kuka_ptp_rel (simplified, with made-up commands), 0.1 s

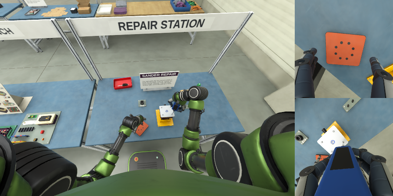R joints 12 -3 131 37 -107 131, 421 -227 278, -2 -1 -100, -57 -82 2, 35, tips 0 -27 144, 12 25 146, -12 25 146. L joints -27 -15 105 14 -52 158, 378 44 61, 0 0 -100, 72 -70 0, 126, tips 0 75 146, 12 -74 147, -12 -74 147. Torso joints 813. Base. Head -4 58. Camera 99 -4 944, 53 -4 -85, -7 -100 0

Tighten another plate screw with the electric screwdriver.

R: PTP_REL {A1 -0.18, A2 0.77, A3 0.59, A4 0.35, A5 -1.23, A6 0.96}
R: GRIP(20.0)
L: PTP_REL {A1 -0.01, A2 -0.07, A3 0.07, A4 0.00, A5 0.03, A6 0.00}
